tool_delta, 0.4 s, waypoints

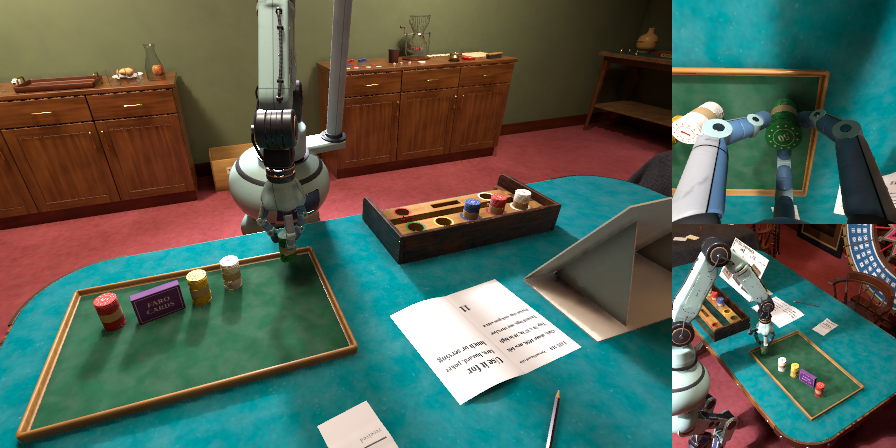R -118 467 723, 0 100 0, 98 0 -20, 33, tips 0 -25 146, 21 12 146, -21 13 146. Base. Camera 558, -1 51 86, 100 2 0

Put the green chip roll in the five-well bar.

R540575469503505500485t500524488i470482481m529483482 B500500500
